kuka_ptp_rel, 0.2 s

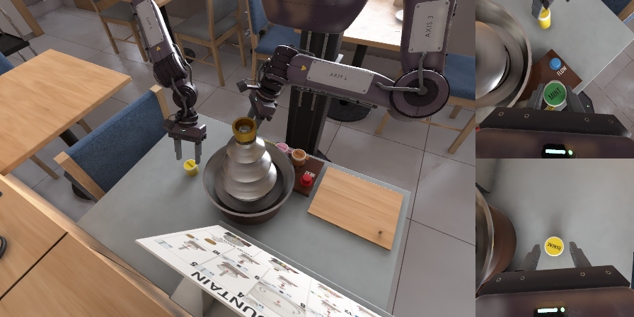R joints 70 55 -109 104 -33 -31 -68, 485 -212 833, 41 9 -91, 22 -98 0, 58. L joints 48 20 -90 114 -63 -57 -67, 302 -78 877, 28 -30 -91, -74 -67 -1, 41. Torso joints 810. Base. Camera 802 230 1455, -49 -37 -79, -52 85 -8

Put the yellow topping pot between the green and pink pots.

R: PTP_REL {A1 -0.06, A2 -0.08, A3 -0.07, A4 -0.21, A5 0.17, A6 0.09, A7 -0.11}
L: PTP_REL {A1 0.07, A2 -0.55, A3 -3.41, A4 -3.00, A5 7.26, A6 0.39, A7 -4.88}
L: GRIP(37.3)
